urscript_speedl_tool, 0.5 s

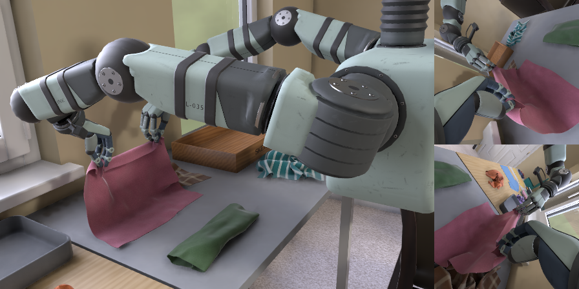R -168 322 1002, -12 99 2, -58 -5 -81, 0, tips 13 40 101, 18 47 105, 3 49 104, -10 44 102. L -273 324 841, -5 99 9, -55 5 -84, 0, tips 14 -39 102, 18 -49 105, 3 -48 104, -11 -44 102. Base. Camera 1223, -1 33 94, 100 4 0

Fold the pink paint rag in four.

speedl(in_tool([-0.006, -0.003, 0.079, 0.01, -0.09, -0.01]), a=5) # right
rq_move(255) # right
set_thumb([0.000, 0.000, 0.000]) # right
set_index([0.000, 0.000, 0.000]) # right
set_middle([0.000, 0.000, 0.000]) # right
set_ring([0.000, 0.000, 0.000]) # right
speedl(in_tool([-0.007, 0.004, 0.081, 0.00, -0.08, -0.02]), a=5) # left
rq_move(254) # left
set_thumb([0.000, 0.000, 0.000]) # left
set_index([0.000, 0.000, 0.000]) # left
set_middle([0.000, 0.000, 0.000]) # left
set_ring([0.000, 0.000, 0.000]) # left
set_base([0.000, 0.000, 0.000])
